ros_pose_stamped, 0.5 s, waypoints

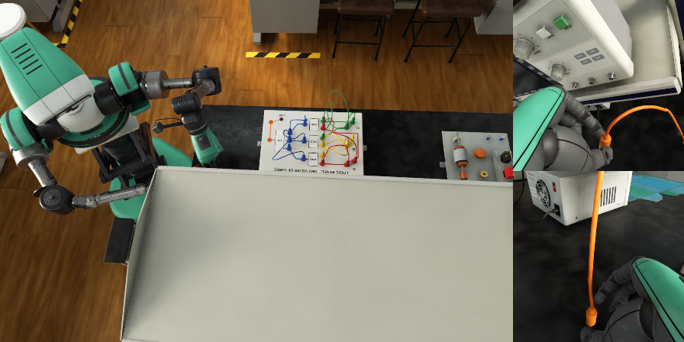R 570 261 45, 7 58 -81, 100 0 9, 18, tips 15 23 124, 15 70 125, 6 44 74, -10 41 66, -21 39 60. L 545 349 347, -1 -1 -100, -100 1 1, 1, tips 15 -35 125, 16 -58 126, 6 -45 63, -10 -43 56, -22 -42 51. Base. Camera 1074 358 1396, -39 10 -92, 43 90 -8
right_pose: {position: {x: 0.5697, y: 0.2606, z: 0.0446}, orientation: {x: -0.664, y: -0.683, z: -0.243, w: 0.184}}
right_gripper: {position: 0.0185}
right_thumb: {thumb_x: 0.0147, thumb_y: 0.0234, thumb_z: 0.1245}
right_index: {index_x: 0.0152, index_y: 0.0701, index_z: 0.1254}
right_middle: {middle_x: 0.0061, middle_y: 0.0437, middle_z: 0.0743}
right_ring: {ring_x: -0.0098, ring_y: 0.0406, ring_z: 0.0661}
right_little: {little_x: -0.0214, little_y: 0.0388, little_z: 0.0597}
left_pose: {position: {x: 0.5446, y: 0.3485, z: 0.3473}, orientation: {x: 0.704, y: -0.710, z: 0.002, w: 0.005}}
left_gripper: {position: 0.0013}
left_thumb: {thumb_x: 0.0149, thumb_y: -0.0351, thumb_z: 0.1247}
left_index: {index_x: 0.0158, index_y: -0.0581, index_z: 0.1255}
left_middle: {middle_x: 0.0065, middle_y: -0.0446, middle_z: 0.0634}
left_ring: {ring_x: -0.0098, ring_y: -0.0425, ring_z: 0.0562}
left_little: {little_x: -0.0216, little_y: -0.0416, little_z: 0.0514}
base: {forward: 0.0000, left: 0.0000, turn_left: 0.000}

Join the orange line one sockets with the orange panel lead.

right_pose: {position: {x: 0.5680, y: 0.2627, z: 0.0449}, orientation: {x: -0.664, y: -0.682, z: -0.244, w: 0.183}}
right_gripper: {position: 0.0151}
right_thumb: {thumb_x: 0.0147, thumb_y: 0.0274, thumb_z: 0.1244}
right_index: {index_x: 0.0152, index_y: 0.0671, index_z: 0.1255}
right_middle: {middle_x: 0.0060, middle_y: 0.0437, middle_z: 0.0745}
right_ring: {ring_x: -0.0098, ring_y: 0.0406, ring_z: 0.0662}
right_little: {little_x: -0.0208, little_y: 0.0388, little_z: 0.0590}
left_pose: {position: {x: 0.5446, y: 0.3481, z: 0.3475}, orientation: {x: 0.704, y: -0.710, z: 0.002, w: 0.006}}
left_gripper: {position: 0.0000}
left_thumb: {thumb_x: 0.0160, thumb_y: -0.0441, thumb_z: 0.1215}
left_index: {index_x: 0.0168, index_y: -0.0496, index_z: 0.1236}
left_middle: {middle_x: 0.0064, middle_y: -0.0450, middle_z: 0.0627}
left_ring: {ring_x: -0.0100, ring_y: -0.0432, ring_z: 0.0562}
left_little: {little_x: -0.0212, little_y: -0.0416, little_z: 0.0517}
base: {forward: -0.0001, left: 0.0001, turn_left: 0.000}
